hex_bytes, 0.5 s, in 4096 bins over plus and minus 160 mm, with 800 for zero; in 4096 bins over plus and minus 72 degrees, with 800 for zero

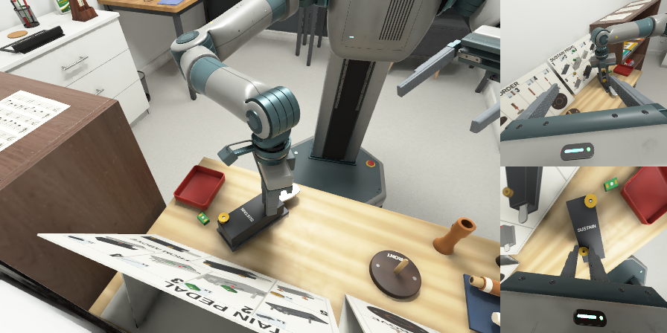R 28 517 360, 0 100 1, -23 -1 97, 24. L 307 266 384, -82 39 -42, -41 11 90, 128. Base. Camera 590, -2 73 68, 100 3 0

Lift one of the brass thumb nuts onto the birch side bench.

8048098027FF8081D5FFF800800800800800800000800800800
